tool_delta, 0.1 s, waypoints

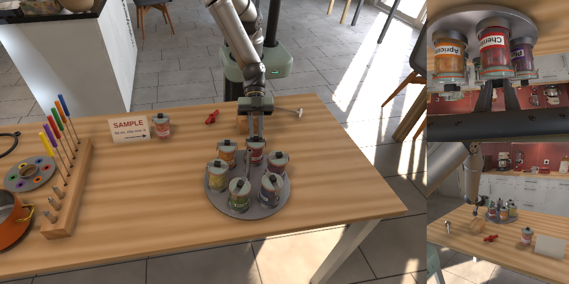R 124 547 587, -2 51 -86, 100 0 -2, 17. Base. Camera 667, -1 70 71, 100 2 0

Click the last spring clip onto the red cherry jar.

R500500500500500500517 B500500500
